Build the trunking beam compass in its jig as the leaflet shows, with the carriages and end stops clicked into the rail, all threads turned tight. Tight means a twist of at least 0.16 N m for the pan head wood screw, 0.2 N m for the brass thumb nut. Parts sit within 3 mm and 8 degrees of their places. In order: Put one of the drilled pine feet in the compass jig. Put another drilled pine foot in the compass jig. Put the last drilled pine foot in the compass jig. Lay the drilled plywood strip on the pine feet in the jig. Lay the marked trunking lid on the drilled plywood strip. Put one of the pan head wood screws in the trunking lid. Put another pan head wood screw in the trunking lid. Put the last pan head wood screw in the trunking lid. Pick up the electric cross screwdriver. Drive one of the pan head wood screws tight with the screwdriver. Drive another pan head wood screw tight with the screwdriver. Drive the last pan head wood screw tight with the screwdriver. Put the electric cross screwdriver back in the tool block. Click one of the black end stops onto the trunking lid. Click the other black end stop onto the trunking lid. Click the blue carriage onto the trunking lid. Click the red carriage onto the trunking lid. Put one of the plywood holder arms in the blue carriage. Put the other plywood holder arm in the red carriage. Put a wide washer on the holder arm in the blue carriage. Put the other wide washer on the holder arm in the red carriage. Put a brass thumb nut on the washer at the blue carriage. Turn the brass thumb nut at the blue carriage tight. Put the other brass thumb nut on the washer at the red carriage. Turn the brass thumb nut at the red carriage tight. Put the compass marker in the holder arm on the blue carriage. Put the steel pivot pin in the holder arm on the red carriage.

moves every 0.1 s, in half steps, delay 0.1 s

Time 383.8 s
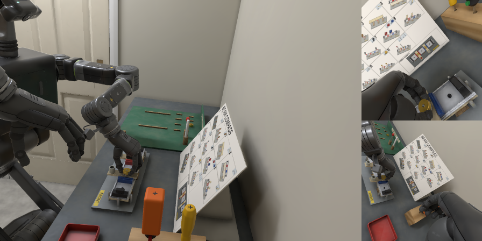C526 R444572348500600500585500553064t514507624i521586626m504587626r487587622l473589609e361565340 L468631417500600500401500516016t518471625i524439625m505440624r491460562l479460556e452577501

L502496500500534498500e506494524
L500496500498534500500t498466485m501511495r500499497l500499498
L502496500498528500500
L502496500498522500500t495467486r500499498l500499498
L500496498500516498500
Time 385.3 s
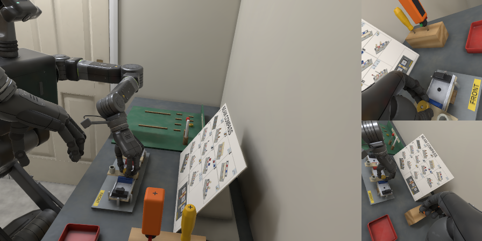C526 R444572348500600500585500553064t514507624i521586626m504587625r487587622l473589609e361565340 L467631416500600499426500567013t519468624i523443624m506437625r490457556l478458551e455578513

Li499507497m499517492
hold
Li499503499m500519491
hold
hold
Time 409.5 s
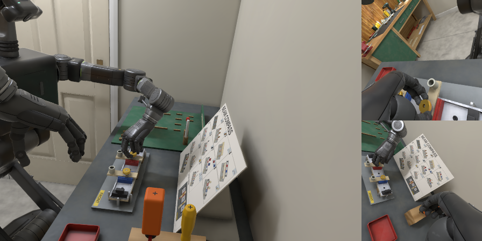C526 R444572348500600500585500553064t514507624i521586626m504587626r487587622l473589609e361565340 L469630442500600500574500567018t515471624i523438624m506439624r490457556l478459551e455585524

L498498502502498500500t500492498i500502500m500503499
L498500504502492500500t500501500i500500499m500500499
L498500504500482500500i500499500m500499500
L498500504500470500500t500502500i500498500m500498500
L500498504500458500500t500501500i500497500m500498500
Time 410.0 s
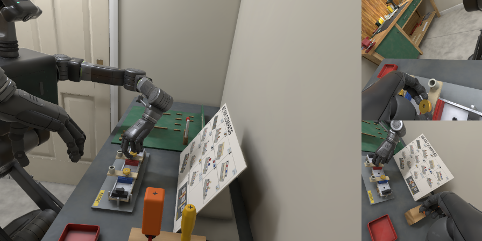C526 R444572348500600500585500553064t514507624i521586626m504587626r487587622l473589609e361565340 L469630442500600500568500573021t515474624i524437624m506438624r490457556l478459551e455585526

L500500504500448500500t500503500i500497500m500497500e496490546
L498498504500442500500t500504500i500494500m500493500r500502504l501502502
L498496502500440500500i500495501r500501503l501502505
L498496502498454500500m501495501r500503504l501502505
Li500498501r500501505l500501503
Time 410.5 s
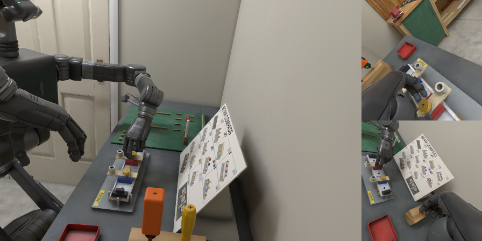C526 R444572348500600500585500553064t514507624i521586626m504587626r487587622l473589609e361565340 L469630442500600500528500596032t515478624i524430625m506430625r490459559l479461554e454583537

Li500499500l500500502
L500498502500500500500m500499500r500500504l500500502
hold
Lr500500502l500500502
hold
hold
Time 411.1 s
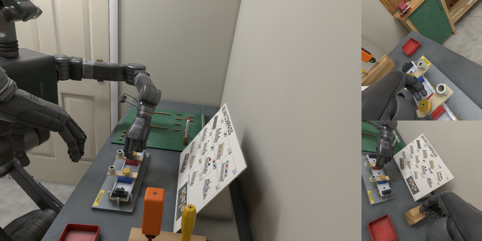C526 R444572348500600500585500553064t514507624i521586626m504587626r487587622l473589609e361565340 L469630442499600500523500597034t515478624i524429625m506428625r490460566l478461559e454583539

L502500490l501500501
L508500478
L508500474t500499500
L506498478
L504498480
L502498480t501494499
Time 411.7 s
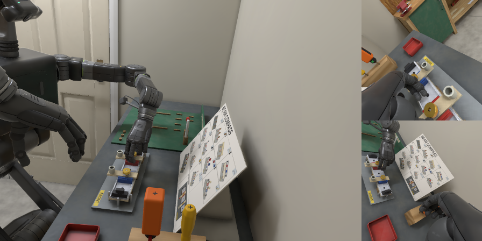C526 R444572348500600500585500553064t514507624i521586626m504587625r487587622l473589609e361565340 L471631437499600500523500597039t514483625i524429625m506428625r490460566l479461560e455583533

L494498478t502492499
L484498478
L474498486t503494499e502490490
L470498496t503497500
L468498508t503499500
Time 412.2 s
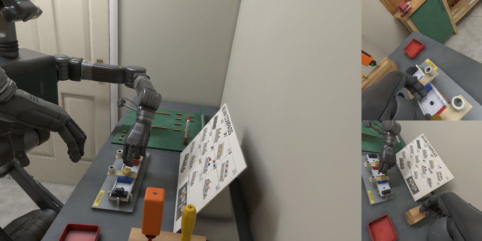C526 R444572348500600500585500553064t514507624i521586626m504587626r487587622l473589609e361565340 L468630432500600500523500597030t513474623i524429625m506428625r490460566l479461560e455582530

L472500518t504502501
L482500528t502504501
L492500532t501506501
L502500526t500506501
L512498520t498507501
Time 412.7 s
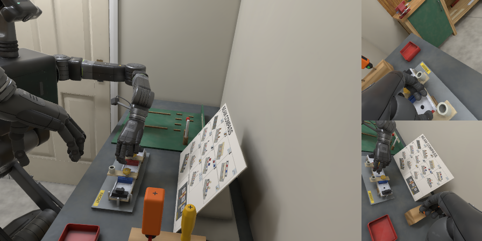C526 R444572348500600500585500553064t514507624i521586626m504587626r487587622l473589609e361565340 L464631437500600500523500597030t518474624i524429625m506428625r490460566l479461560e454582536

L522498510t497506501
L528498504t496505500
L530498496t493504500
L530498490t490501500
L524498484t488495499
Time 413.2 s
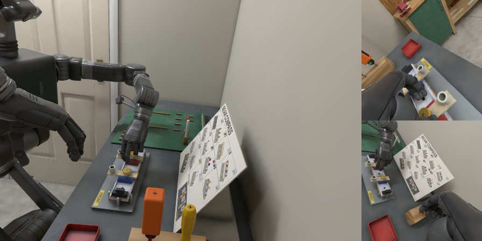C526 R443572349500600500585500553064t514507624i521586626m504587626r487587622l473589609e361565340 L469631438499600500523500597042t521486625i524429625m506428625r490460566l479461560e454583534

L512498480t491491499
L496498476t496491499
L484496478t502496500
L474496486t504498500
L470496496t505500500e500490500
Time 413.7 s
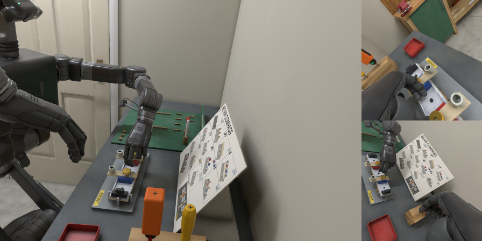C526 R444572348500600500585500553064t514507624i521586626m504587626r487587622l473589609e361565340 L470631433499600500523500597034t510478624i524429625m506428625r490460566l479461560e455583530

L470500508t506501500
L472500518t508502501
L478502530t509505501
L488502536t508508502
L504500530t504508501
